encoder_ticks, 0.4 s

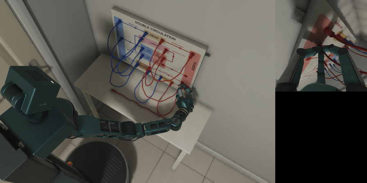R joints 39 40 52 -93 42 2, 689 -216 166, 73 69 -1, -69 73 -1, 6, tips 0 -8 151, 12 7 150, -11 6 150. Torso joints 515. Base. Camera 30 -455 1262, 37 33 -87, 64 -76 -2
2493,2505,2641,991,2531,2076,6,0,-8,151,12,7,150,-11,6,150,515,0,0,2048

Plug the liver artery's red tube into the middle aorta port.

2497,2485,2685,967,2533,2110,0,0,-5,149,8,5,149,-7,5,149,515,0,0,2049
